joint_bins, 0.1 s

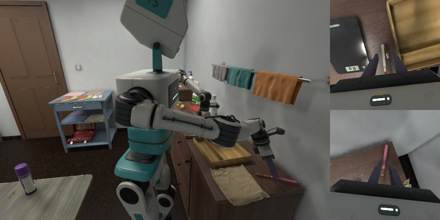R joints 77 -6 -100 53 -122 67 -106, 621 45 42, 45 -4 -89, -8 -100 0, 30. L joints 64 92 -91 132 -108 70 63, 274 373 48, 0 0 -100, 32 -95 0, 49. Torso joints 395. Base. Camera 291 -664 588, -26 90 -35, 96 27 -2

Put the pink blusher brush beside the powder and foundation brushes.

128 128 128 128 128 128 128 60 125 130 126 134 123 126 133 105 128 128 128 128
